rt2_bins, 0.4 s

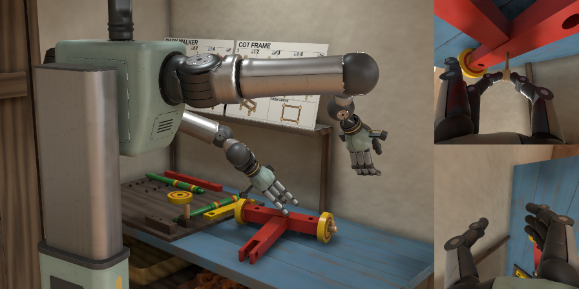R 604 -509 303, 59 -29 -76, -79 3 -62, 65, tips 0 -42 145, 23 41 147, 0 41 147, -23 41 147. L 610 -203 126, 54 -44 -72, 68 73 7, 9, tips 0 14 144, 23 -86 142, 0 -13 146, -23 -84 143. Base. Camera -1014 -947 731, 83 51 -23, 53 -85 0

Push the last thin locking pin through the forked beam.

0 128 128 128 128 128 128 121 128 128 128 128 128 128 128 128 128 128 128 128 129 128 120 128 128 128 255 128 128 128 128 128 128 128 128 128 128 128 128 128 128 128
